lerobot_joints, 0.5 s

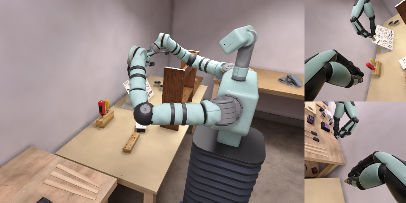R joints 76 47 -36 96 102 -88 41, 523 -72 1364, 15 16 -98, 69 69 22, 0, tips 13 35 104, 17 45 105, 3 46 105. L joints 75 45 -34 97 101 -90 43, 521 69 1364, 16 -16 -97, -69 69 -23, 0, tips 11 -36 104, 19 -42 105, 3 -42 105. Torso joints 429. Base. Camera 26 1020 1787, 32 -82 -47, -92 -38 4
{"right_j1.pos": 75.8, "right_j2.pos": 47.4, "right_j3.pos": -35.8, "right_j4.pos": 96.4, "right_j5.pos": 102.3, "right_j6.pos": -88.1, "right_j7.pos": 41.4, "right_grip.pos": 0, "right_thumb_x.pos": 12.9, "right_thumb_y.pos": 34.6, "right_thumb_z.pos": 104.1, "right_index_x.pos": 17.4, "right_index_y.pos": 45.0, "right_index_z.pos": 104.9, "right_middle_x.pos": 3.4, "right_middle_y.pos": 45.9, "right_middle_z.pos": 105.1, "left_j1.pos": 75.1, "left_j2.pos": 45.2, "left_j3.pos": -34.1, "left_j4.pos": 96.9, "left_j5.pos": 100.9, "left_j6.pos": -90.5, "left_j7.pos": 42.7, "left_grip.pos": 0, "left_thumb_x.pos": 11.4, "left_thumb_y.pos": -35.6, "left_thumb_z.pos": 104.1, "left_index_x.pos": 18.5, "left_index_y.pos": -41.9, "left_index_z.pos": 105.5, "left_middle_x.pos": 3.3, "left_middle_y.pos": -41.6, "left_middle_z.pos": 105.1, "t1.pos": 428.6, "forward.pos": 0.0, "left.pos": 0.0, "turn_left.pos": 0.0}

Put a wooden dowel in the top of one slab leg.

{"right_j1.pos": 75.7, "right_j2.pos": 47.4, "right_j3.pos": -35.8, "right_j4.pos": 96.4, "right_j5.pos": 102.3, "right_j6.pos": -88.0, "right_j7.pos": 41.3, "right_grip.pos": 0, "right_thumb_x.pos": 13.2, "right_thumb_y.pos": 42.7, "right_thumb_z.pos": 101.4, "right_index_x.pos": 16.9, "right_index_y.pos": 40.1, "right_index_z.pos": 103.1, "right_middle_x.pos": 3.8, "right_middle_y.pos": 41.8, "right_middle_z.pos": 103.2, "left_j1.pos": 75.2, "left_j2.pos": 45.2, "left_j3.pos": -34.1, "left_j4.pos": 96.9, "left_j5.pos": 100.9, "left_j6.pos": -90.5, "left_j7.pos": 42.7, "left_grip.pos": 0, "left_thumb_x.pos": 12.1, "left_thumb_y.pos": -38.9, "left_thumb_z.pos": 102.5, "left_index_x.pos": 18.2, "left_index_y.pos": -40.6, "left_index_z.pos": 105.1, "left_middle_x.pos": 3.5, "left_middle_y.pos": -39.9, "left_middle_z.pos": 104.4, "t1.pos": 428.6, "forward.pos": -9.9, "left.pos": -124.8, "turn_left.pos": 0.3}
